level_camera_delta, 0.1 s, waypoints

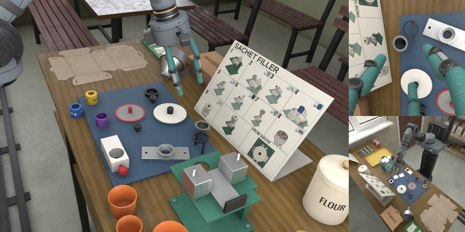R 63 480 799, 31 95 -4, -39 9 -92, 70. Base. Camera 710, 4 60 80, 100 -7 0

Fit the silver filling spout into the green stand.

R529535498514537503500 B500500500
